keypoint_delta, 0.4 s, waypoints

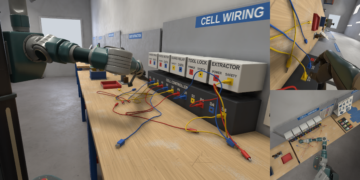R 82 238 1174, 72 49 50, -56 -1 83, 14, tips 16 27 124, 15 67 125, 7 45 70, -10 40 64, -21 39 57. Base. Camera 339, 0 25 97, 100 -1 0

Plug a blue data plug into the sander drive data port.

R450496546451525544427524533t500500500i500500500m499500503r500500502l501501502 B500500500
